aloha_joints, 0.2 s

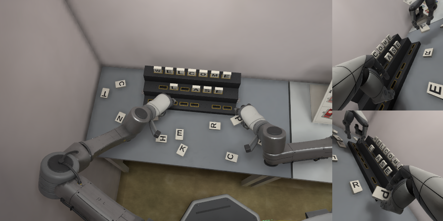R joints 34 50 -70 134 -3 -79 74, 525 -129 960, 25 -1 -97, 94 26 24, 17, tips 15 26 134, 16 71 135, 7 47 71, -11 45 62. L joints 74 64 -109 102 -14 -5 95, 633 159 956, 18 -13 -98, -58 79 -21, 19, tips 15 -26 134, 17 -76 135, 7 -47 78, -11 -43 71. Torso joints 814. Base. Camera 198 185 2088, 35 -1 -94, -19 -98 -6
[1.290, 1.112, -1.896, 1.787, -0.243, -0.091, 1.656, 0.18, 0.015, -0.026, 0.134, 0.017, -0.076, 0.135, 0.007, -0.047, 0.078, -0.011, -0.043, 0.071, 0.599, 0.877, -1.228, 2.339, -0.050, -1.372, 1.293, 0.16, 0.015, 0.026, 0.134, 0.016, 0.071, 0.135, 0.007, 0.047, 0.071, -0.011, 0.045, 0.062, 0.814, 0.000, 0.000, 0.000]

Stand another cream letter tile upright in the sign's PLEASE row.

[1.195, 1.198, -1.832, 1.693, -0.106, 0.055, 1.752, 0.19, 0.015, -0.026, 0.134, 0.017, -0.075, 0.135, 0.006, -0.047, 0.080, -0.011, -0.044, 0.071, 0.763, 0.721, -1.307, 2.294, -0.050, -1.523, 1.162, 0.02, 0.016, 0.046, 0.129, 0.019, 0.053, 0.130, 0.007, 0.047, 0.069, -0.011, 0.045, 0.061, 0.813, 0.000, 0.000, 0.000]
